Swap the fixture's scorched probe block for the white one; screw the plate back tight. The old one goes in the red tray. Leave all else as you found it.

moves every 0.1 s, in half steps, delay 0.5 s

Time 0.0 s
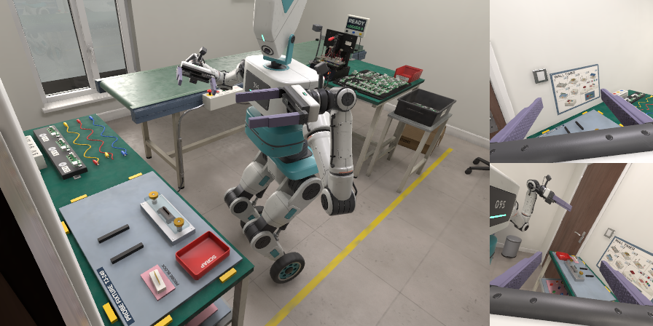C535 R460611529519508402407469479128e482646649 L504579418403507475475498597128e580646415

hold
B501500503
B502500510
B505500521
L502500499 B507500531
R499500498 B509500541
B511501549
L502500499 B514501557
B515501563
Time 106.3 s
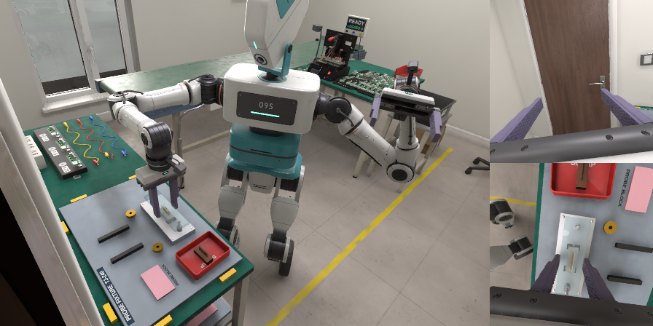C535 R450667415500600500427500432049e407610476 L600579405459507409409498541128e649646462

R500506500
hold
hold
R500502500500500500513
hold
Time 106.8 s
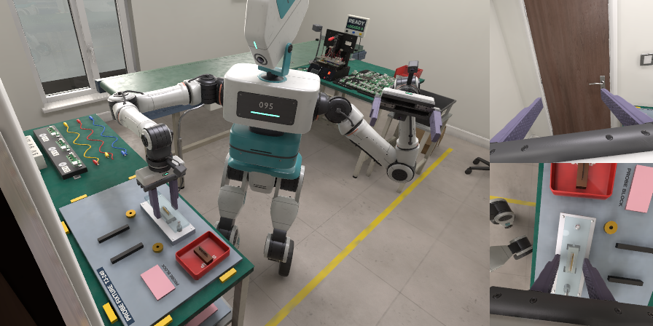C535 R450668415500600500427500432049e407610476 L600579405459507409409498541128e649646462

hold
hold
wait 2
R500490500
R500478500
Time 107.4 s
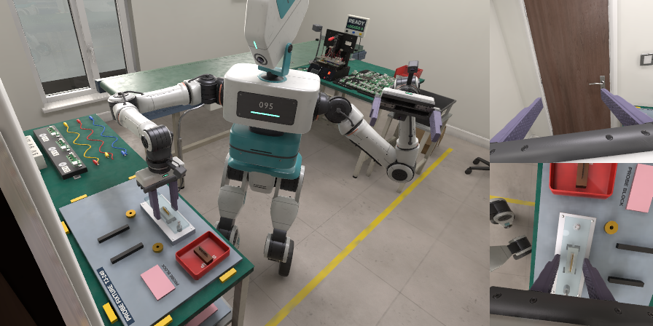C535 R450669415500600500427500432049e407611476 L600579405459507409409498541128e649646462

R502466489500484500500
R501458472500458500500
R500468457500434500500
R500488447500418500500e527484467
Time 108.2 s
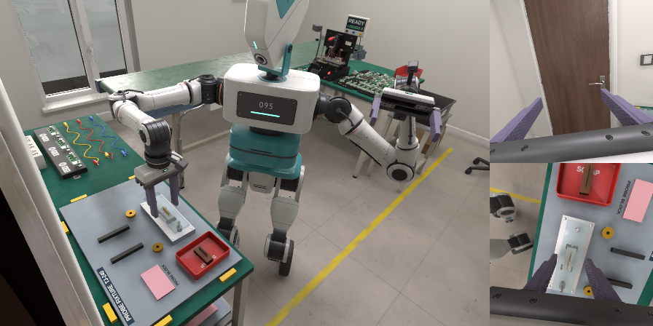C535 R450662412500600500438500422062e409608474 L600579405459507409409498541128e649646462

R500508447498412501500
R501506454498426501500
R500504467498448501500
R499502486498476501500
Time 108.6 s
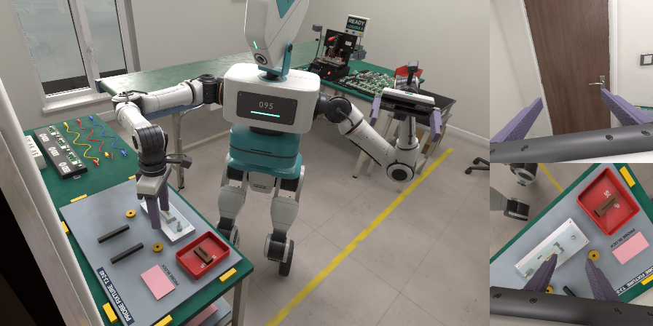C535 R450661400500600500499500400062e415606465 L600579405459507409409498541128e649646462

hold
hold
hold
R502512499500500500480
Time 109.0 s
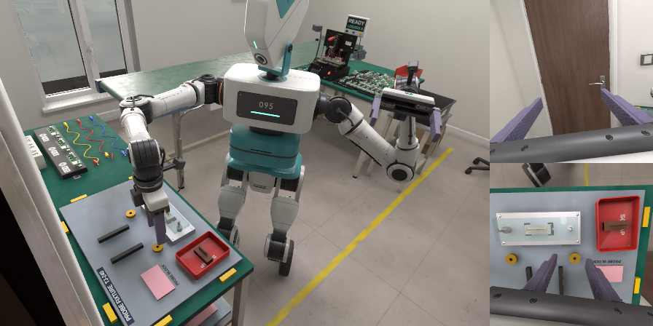C535 R450663388500600501560500420062e424606458 L600579405459507409409498541128e649646462

R500526500
R500542500
R500550500
R500546500
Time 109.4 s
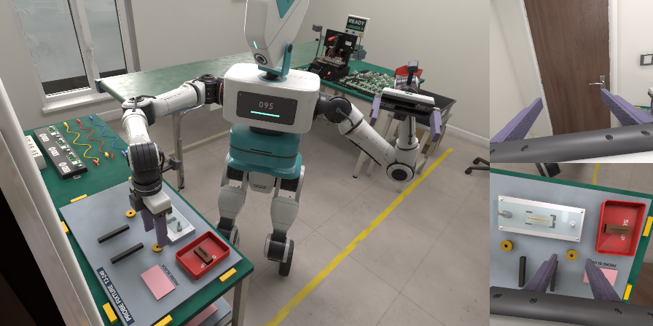C535 R450663386500600500568500427062e425605457 L600579405459507409409498541128e649646462

R500534500
R500516500
R500504500
hold
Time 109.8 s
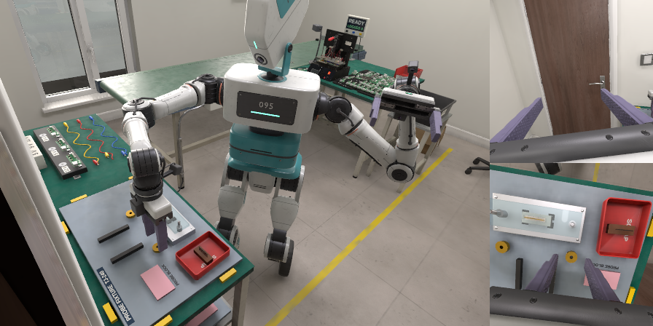C535 R450669386500600500568500427047e425608457 L600579405459507409409498541128e649646462

hold
R500500500499500498478
hold
hold
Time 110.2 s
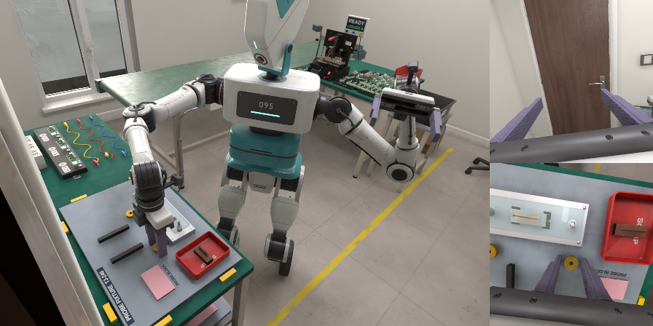C535 R450676386499600500568500427042e425611457 L600579405459507409409498541128e649646462

hold
hold
hold
R500490500
R500470500500500500490
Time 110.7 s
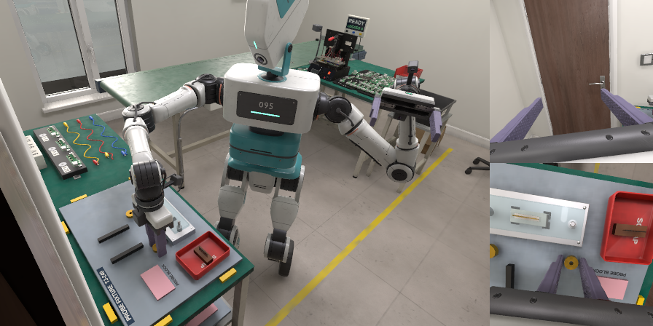C535 R450676386500600499568499427027e425612457 L600579405459507409409498541128e649646462

R502444503500494500500
R507422510501482502500
R519424521501456502500
R533450537502422499500
R539476548502400499500
R543492553500394500500
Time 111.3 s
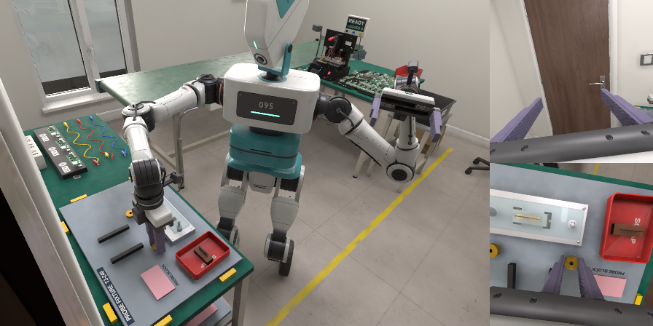C535 R450673386500600499568499427027e425610457 L600579405459507409409498541128e649646462

R537504545500410500500
R526518531503438500500
R515520516503466500500
R506510505502486499500
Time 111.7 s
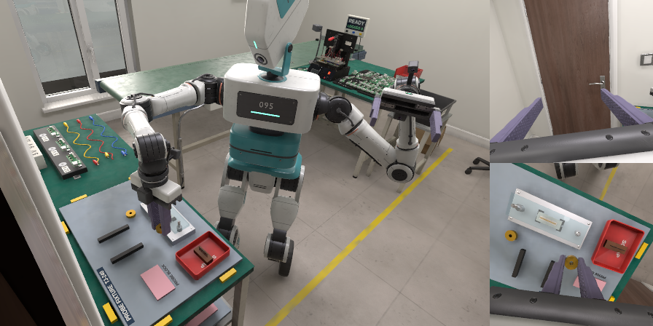C535 R454659391500600500589500455027e423604458 L600579405459507409409498541128e649646462

hold
R500500500
hold
R500504500
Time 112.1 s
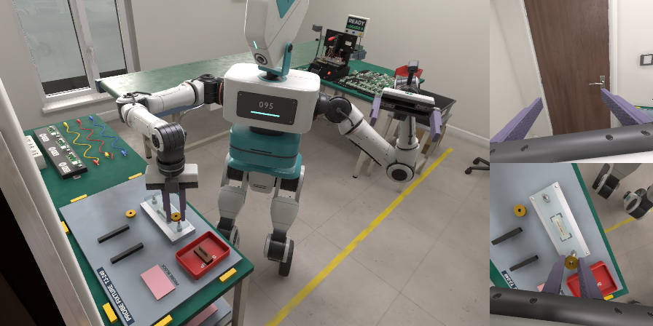C535 R462659400500600500598500519027e420605461 L600579405459507409409498541128e649646462

R500510500
R500514500
R500514500
R500510500
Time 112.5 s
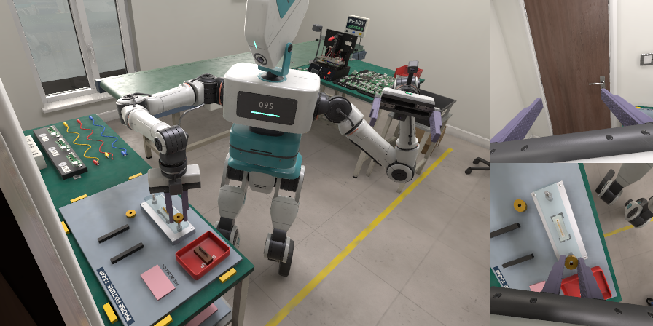C535 R463661401500600500597500525027e420606461 L600579405459507409409498541128e649646462

hold
R500500500
hold
hold
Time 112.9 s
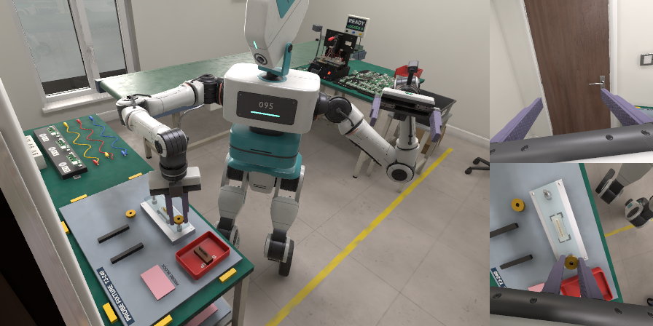C535 R463663401500600500597500525027e420607461 L600579405459507409409498541128e649646462

R500500500500544500500
R500500500500588500500
R500502500500602500500
R500502500500602500500
R500500500500604500500
R500500500500604500500
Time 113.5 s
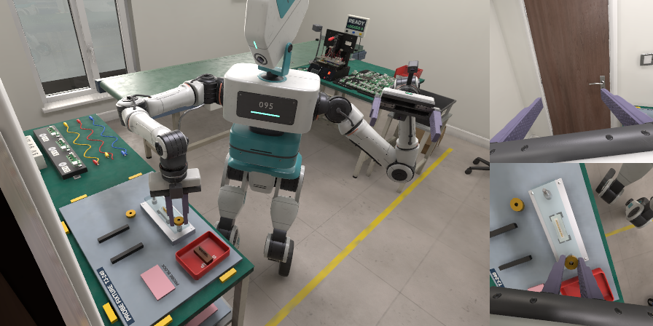C535 R463664401500600500598500521027e419607461 L600579405459507409409498541128e649646462

R500500500500604500500
R500500500500604500500
R500500500500602500500
R500500500500602500500e499492498
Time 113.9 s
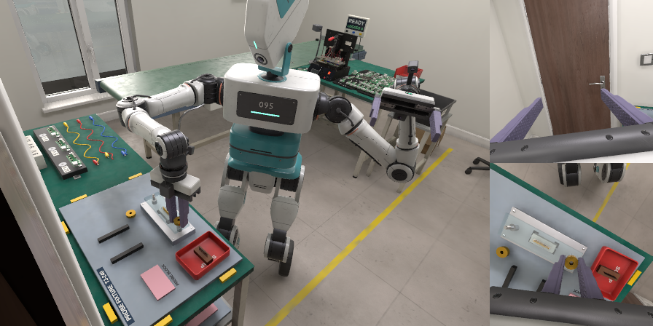C535 R463664401500600500584500446027e419608462 L600579405459507409409498541128e649646462

R500500500500604500500
R500502500500604500500
R500502500502604499500
R500502500502604499500
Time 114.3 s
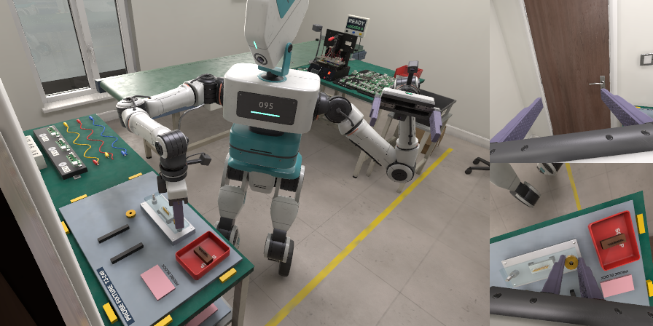C535 R463664401500600500521500402027e419608462 L600579405459507409409498541128e649646462

R500500500500604500500
R500500500500604500500
R499500498502602499500
R499500498500602500500
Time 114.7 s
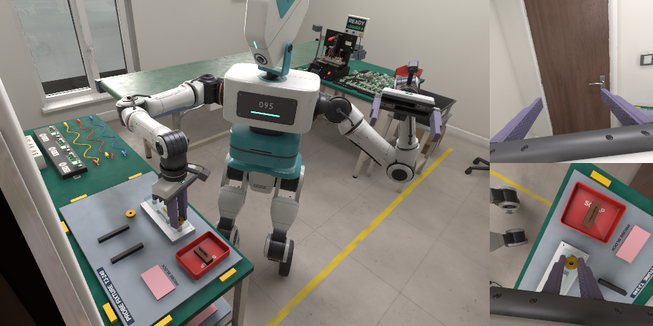C535 R463664401500600500445500417027e419607462 L600579405459507409409498541128e649646462

R499500498500604500500
R499500498500604500500
R499500498500604500500
R499500498500604500500
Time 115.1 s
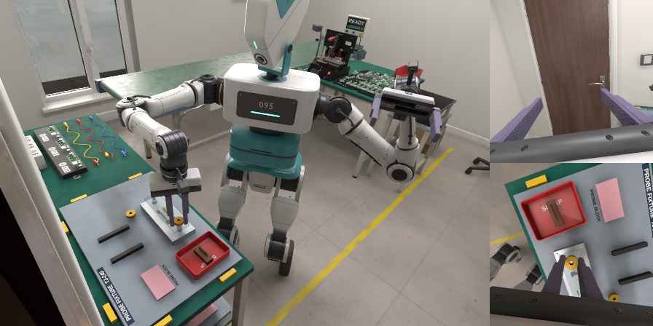C535 R463664401500600500402500481027e419608462 L600579405459507409409498541128e649646462

R499500498500604500500
R499500498500604500500
R499500498500604500500
R499500498500602500500
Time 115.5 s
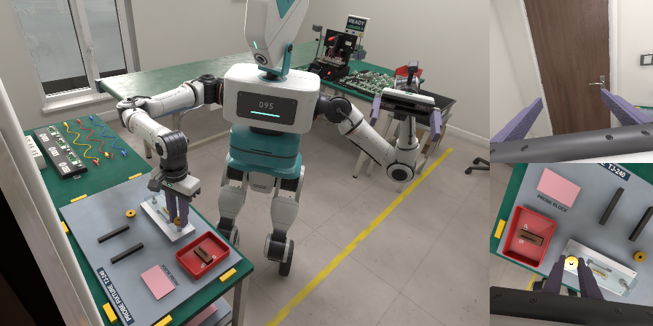C535 R463664401500600500417500556027e419608461 L600579405459507409409498541128e649646462

R499500498500602500500
R499500498500596500500
R499500498500560500500
R499500498500522500500
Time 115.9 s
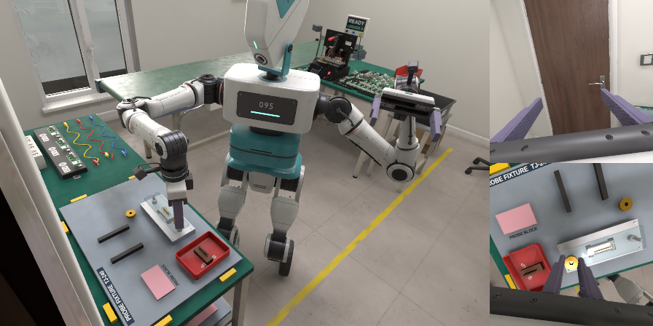C535 R463664401500600500483500598027e420609461 L600579405459507409409498541128e649646462

hold
hold
R499502498500498500510
Re498494501
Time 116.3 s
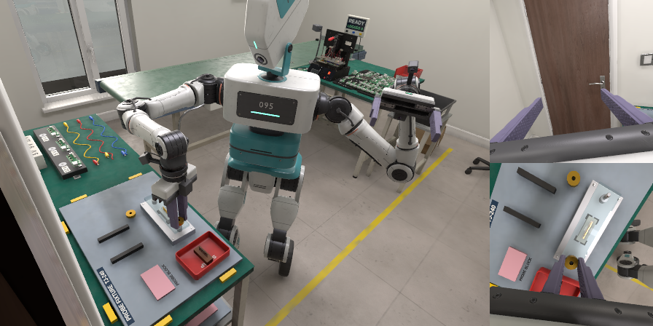C535 R463664401500600500552500586027e420610461 L600579405459507409409498541128e649646462

hold
R500500500500500500500
R501498502500492500500
R500500500500452500500
R500500500500412500500
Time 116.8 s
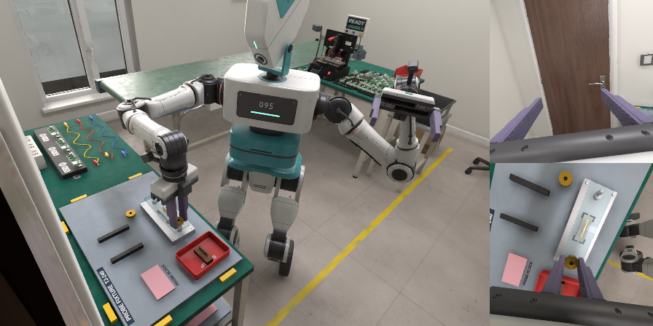C535 R463664401500600500556500583027e420610461 L600579405459507409409498541128e649646462

R500500500500394500500
R500500500500392500500
R500500500500392500500
R500500500500390500500
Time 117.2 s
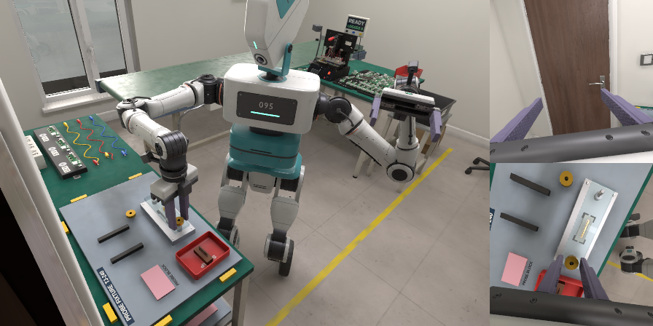C535 R463664401500600500554500584037e419609461 L600579405459507409409498541128e649646462

R500500500500390500500
R500500500499390498500
R500500500499390498500
R500500500500392500500
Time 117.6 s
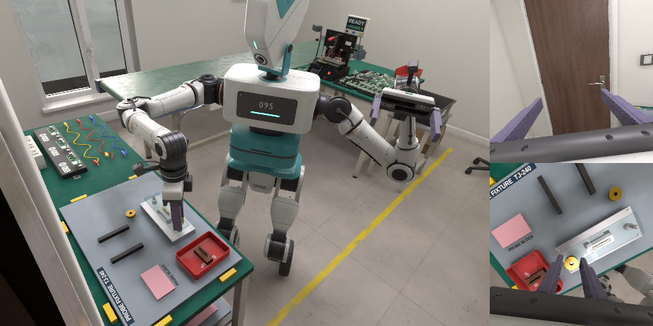C535 R463664401500600500482500598037e420609461 L600579405459507409409498541128e649646462

R500500500500392500500
R500500500500390500500
R500500500500390500500
R500500500500392500500
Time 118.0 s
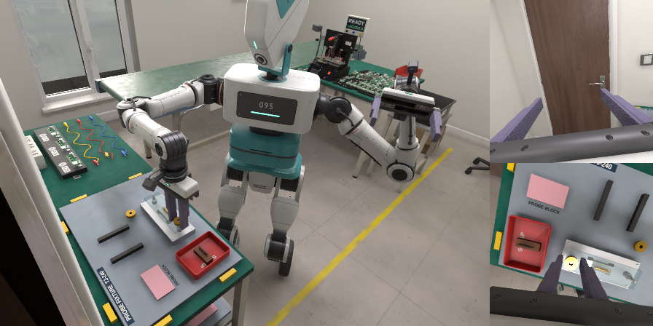C535 R463664401500600500415500552037e419609461 L600579405459507409409498541128e649646462

R500500500500392500500
R500500500499390498500
R500500500499390498500
R500500500500392500500
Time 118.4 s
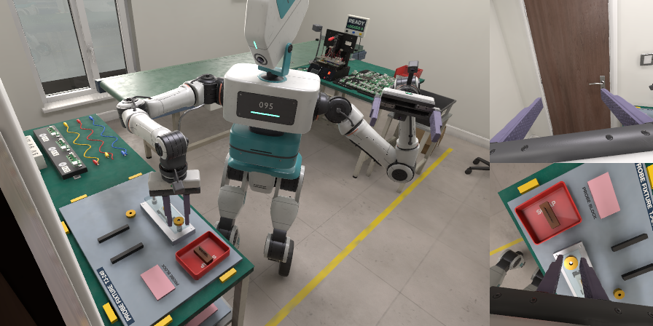C535 R463664401500600500404500472037e420608461 L600579405459507409409498541128e649646462

R500500500500392500500
R500500500500390500500
R500500500500390500500e498494501
R500500500500392500500
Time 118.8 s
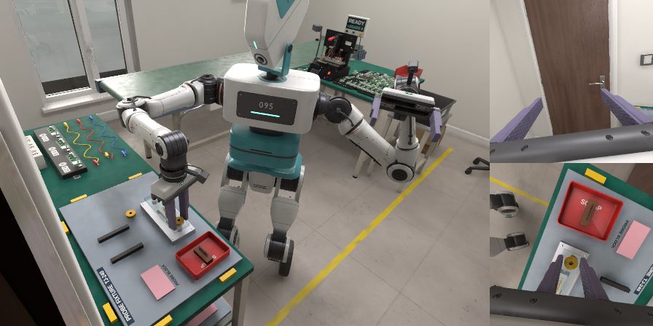C535 R463664401500600500457500410037e419608462 L600579405459507409409498541128e649646462

R500500500500392500500
R500500500500390500500
R500500500498390501500
R500500500498398501500
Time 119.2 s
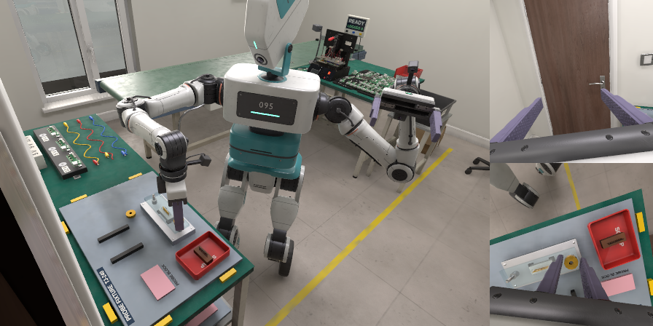C535 R463664401500600500538500408037e419608462 L600579405459507409409498541128e649646462

R500500500500438500500
R500500500500480500500
hold
hold
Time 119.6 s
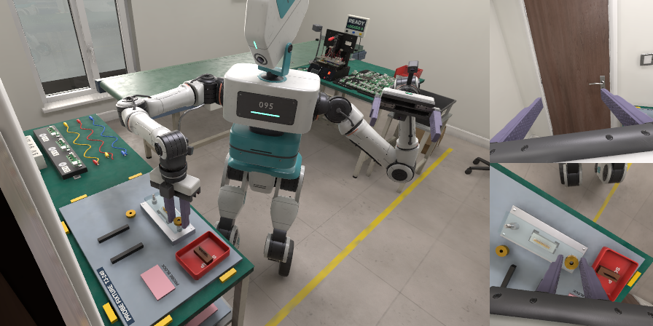C535 R463664401501600500594500466037e419608462 L600579405459507409409498541128e649646462

R500500500500500500483
hold
hold
hold
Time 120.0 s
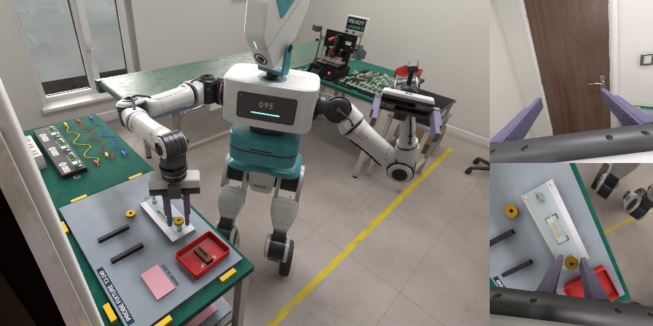C535 R463664401500600500599500515037e419608462 L600579405459507409409498541128e649646462

hold
hold
R500500500500508500500
R500500500500546500490
R500500500500588500500
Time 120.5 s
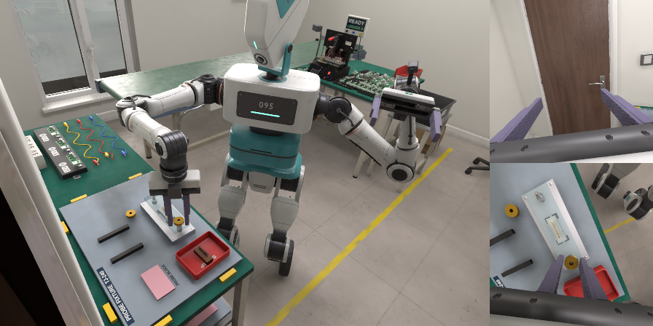C535 R463664401500600500599500515027e419608462 L600579405459507409409498541128e649646462

R500500500500606500500
R500500500500608500500
R500500500502610499500
R500500500502610499500e499494498
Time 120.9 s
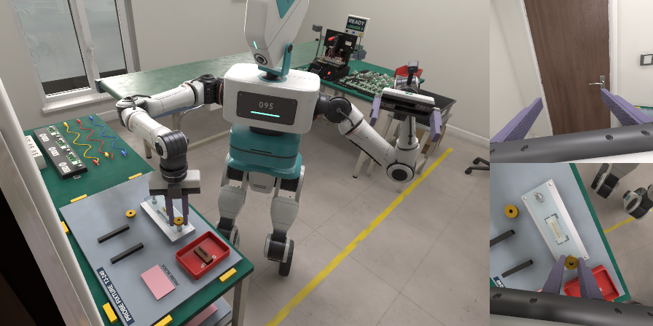C535 R463664401500600500599500512027e419608462 L600579405459507409409498541128e649646462

R500500500500608500500
R500500500500608500500
R500500500500610500500
R500500500500610500500
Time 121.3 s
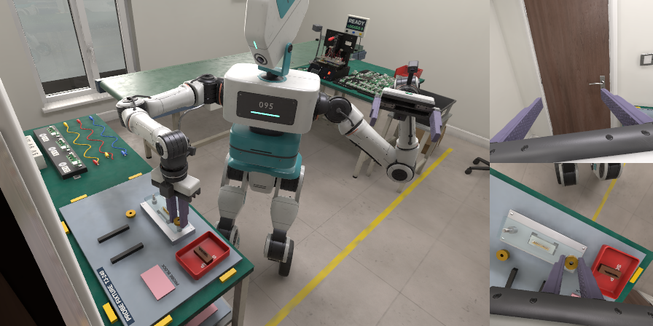C535 R463664401500600500582500442027e419608462 L600579405459507409409498541128e649646462

R500500500500610500500
R500500500500610500500
R500500500500608500500
R500500500500608500500
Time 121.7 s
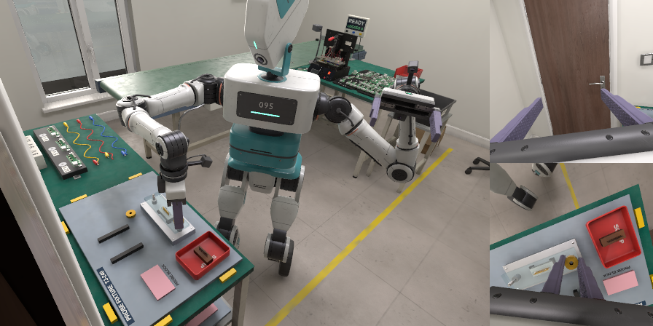C535 R463664401500600500512500401027e419607462 L600579405459507409409498541128e649646462

R499500498500610500500
R499500498500610500500
R499500498500610500500
R499500498500610500500
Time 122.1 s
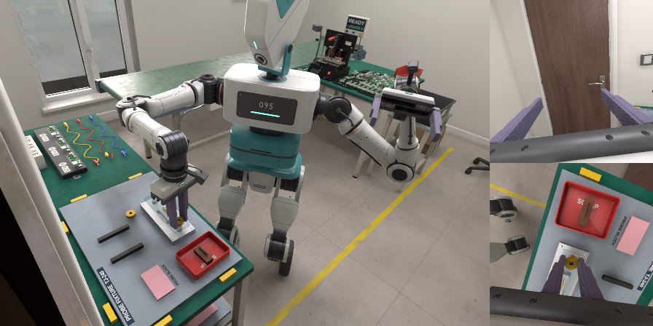C535 R463665401500600500434500425027e419608462 L600579405459507409409498541128e649646462

R499500498500608500500
R499500498500608500500
R499500498500610500500
R499500498500610500500e498496501
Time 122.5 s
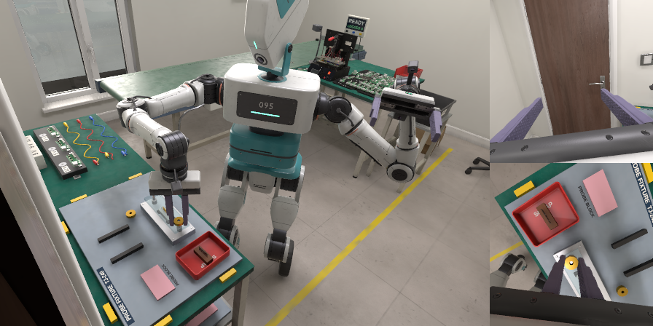C535 R463665401500600500400500499027e419608461 L600579405459507409409498541128e649646462

R499500498500610500500
R499500498500610500500
R499500498500610500500
R499500498500602500500
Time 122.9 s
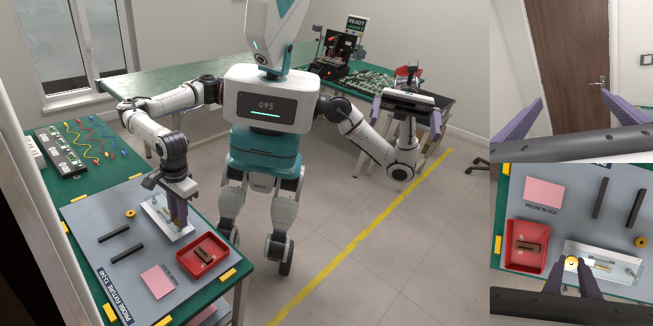C535 R463665401500600500432500573027e420609461 L600579405459507409409498541128e649646462

R499500498500562500500
R499500498500520500500
hold
R499500498500500500500
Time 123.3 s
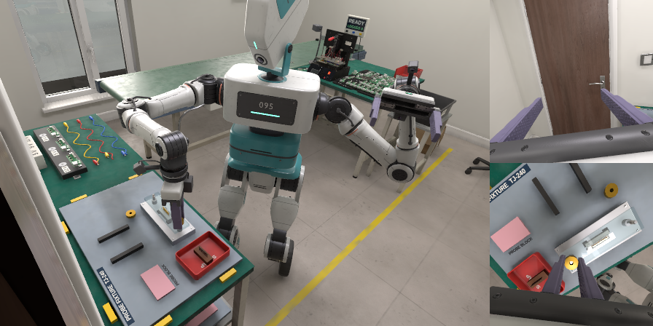C535 R463665401500600500509500600027e419609461 L600579405459507409409498541128e649646462

R499500498500500500510
hold
hold
hold
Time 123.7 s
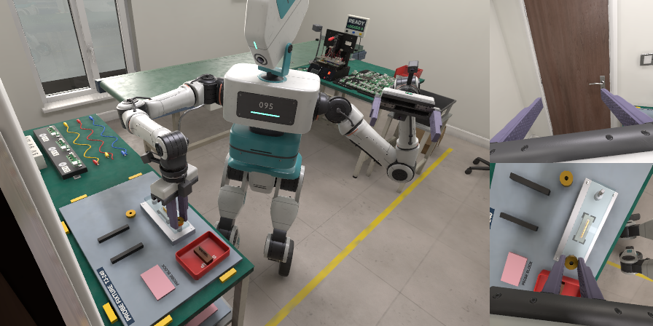C535 R463665401500600500555500584027e420609461 L600579405459507409409498541128e649646462

R500500500500492500500
R501500502500452500500
R501500502500412500500
R500500500500394500500
R500500500500390500500
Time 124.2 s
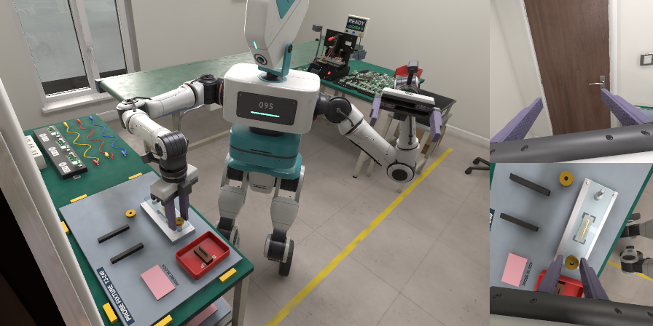C535 R463665401500600500555500583037e420609461 L600579405459507409409498541128e649646462

R500500500500390500500
R500500500500392500500
R500500500500392500500
R500500500499390498500
